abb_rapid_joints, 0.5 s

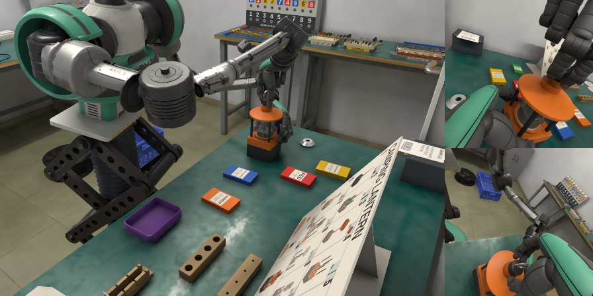R joints 90 16 -77 82 110 -78 -54, 444 86 182, 1 -1 -100, -46 89 -1, 31, tips 15 24 125, 24 70 126, 6 70 125, -10 41 62, -22 40 56. L joints 7 26 -3 109 80 -66 12, 446 103 60, -23 -81 -53, -96 28 0, 70, tips 15 -6 126, 23 -91 127, 6 -91 125, -10 -43 56, -22 -42 51. Torso joints 236. Base. Camera 615 -797 561, -28 81 -52, 95 32 -1
T_ROB_R: MoveAbsJ [90.3,16.4,-76.5,82.0,110.3,-78.0,-53.7], vmax, fine, tool0;
T_ROB_R: g_MoveTo 31.5;
T_ROB_R: Set_thumb [15.1,23.6,124.5];
T_ROB_R: Set_index [23.9,70.4,125.5];
T_ROB_R: Set_middle [6.0,69.8,125.0];
T_ROB_R: Set_ring [-10.3,41.0,62.0];
T_ROB_R: Set_little [-21.6,40.2,55.7];
T_ROB_L: MoveAbsJ [6.7,26.1,-2.8,109.5,79.7,-65.7,11.5], vmax, fine, tool0;
T_ROB_L: g_MoveTo 70.5;
T_ROB_L: Set_thumb [14.7,-5.7,125.6];
T_ROB_L: Set_index [23.0,-91.2,126.7];
T_ROB_L: Set_middle [5.7,-91.2,125.1];
T_ROB_L: Set_ring [-9.9,-43.2,55.7];
T_ROB_L: Set_little [-21.9,-42.1,51.0];
Set_torso [236.4];
Set_base [0.0,0.0,0.0];

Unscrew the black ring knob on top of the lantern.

T_ROB_R: MoveAbsJ [98.1,27.3,-86.6,108.3,76.3,-59.4,26.0], vmax, fine, tool0;
T_ROB_R: Set_thumb [15.4,23.9,124.4];
T_ROB_R: Set_middle [6.1,70.0,124.9];
T_ROB_R: Set_ring [-10.2,40.3,66.0];
T_ROB_R: Set_little [-21.3,40.2,58.4];
T_ROB_L: MoveAbsJ [6.7,26.0,-2.7,109.5,79.8,-65.6,11.3], vmax, fine, tool0;
T_ROB_L: g_MoveTo 55.8;
T_ROB_L: Set_thumb [14.8,-30.5,123.7];
T_ROB_L: Set_index [22.6,-80.3,127.1];
T_ROB_L: Set_middle [5.6,-78.2,124.2];
T_ROB_L: Set_ring [-10.1,-42.6,56.0];
T_ROB_L: Set_little [-21.3,-41.3,51.6];
Set_base [0.1,0.1,0.0];
